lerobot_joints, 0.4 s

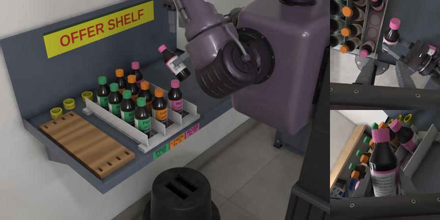R joints 97 64 -123 113 -5 22 -63, 494 -75 145, 24 88 -41, 58 -47 -66, 48. L joints 137 -5 -118 79 -69 52 2, 473 -60 296, 0 0 -100, 17 -99 0, 42. Torso joints 769. Base. Camera -314 784 743, 59 -58 -56, -71 -70 -2
{"right_j1.pos": 96.9, "right_j2.pos": 64.1, "right_j3.pos": -122.5, "right_j4.pos": 112.6, "right_j5.pos": -4.6, "right_j6.pos": 22.3, "right_j7.pos": -63.1, "right_grip.pos": 43, "left_j1.pos": 137.1, "left_j2.pos": -4.7, "left_j3.pos": -117.7, "left_j4.pos": 79.1, "left_j5.pos": -68.7, "left_j6.pos": 51.9, "left_j7.pos": 1.6, "left_grip.pos": 38, "t1.pos": 769.2, "forward.pos": 0.0, "left.pos": 0.0, "turn_left.pos": 0.0}

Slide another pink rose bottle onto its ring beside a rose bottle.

{"right_j1.pos": 87.3, "right_j2.pos": 66.3, "right_j3.pos": -122.5, "right_j4.pos": 113.1, "right_j5.pos": 17.1, "right_j6.pos": 28.5, "right_j7.pos": -97.8, "right_grip.pos": 38, "left_j1.pos": 137.1, "left_j2.pos": -4.6, "left_j3.pos": -117.7, "left_j4.pos": 79.2, "left_j5.pos": -68.7, "left_j6.pos": 51.8, "left_j7.pos": 1.7, "left_grip.pos": 38, "t1.pos": 768.8, "forward.pos": 0.1, "left.pos": -0.2, "turn_left.pos": 0.0}
